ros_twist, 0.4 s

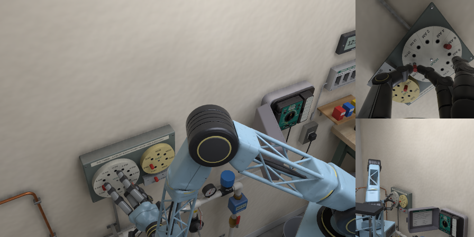R 729 181 1174, 85 -53 0, 33 54 77, 6, tips 0 -15 174, 30 99 175, 0 14 177, -30 95 176. Base. Camera 184 765 2216, 39 -63 -67, -85 -52 0

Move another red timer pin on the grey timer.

twist: {linear: {x: 0.019, y: -0.012, z: -0.001}, angular: {x: 0.00, y: 0.00, z: 0.00}}
gripper: {position: 0.000}
thumb: {thumb_x: 0.000, thumb_y: 0.000, thumb_z: 0.000}
index: {index_x: 0.000, index_y: 0.000, index_z: 0.000}
middle: {middle_x: 0.000, middle_y: 0.000, middle_z: 0.000}
ring: {ring_x: 0.000, ring_y: 0.000, ring_z: 0.000}
cmd_vel: {linear: {x: 0.000, y: 0.000}, angular: {z: 0.000}}
